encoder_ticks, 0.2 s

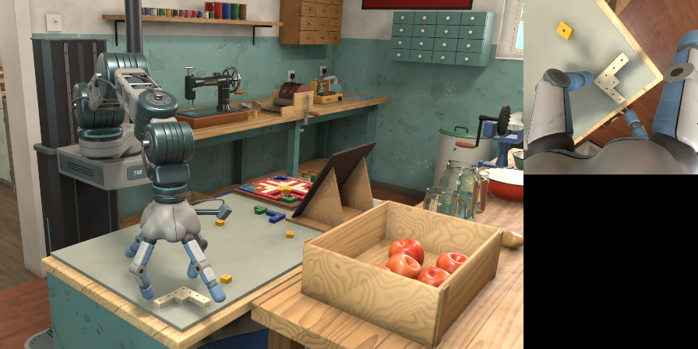R joints 49 -29 61 54 0 65 69, 658 -306 53, 0 0 -100, 0 -100 0, 85, tips 0 -52 158, 124 0 138, 0 52 157, -124 0 138. Torso joints 590. Base. Camera 1312 -853 507, -61 74 -28, 77 64 3
2604,1722,2740,2660,2053,2793,2838,85,0,-52,158,124,0,138,0,52,157,-124,0,138,590,0,0,2048

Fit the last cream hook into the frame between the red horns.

2617,1702,2769,2638,2053,2785,2845,85,0,-52,158,124,0,138,0,52,158,-124,0,138,590,0,0,2048
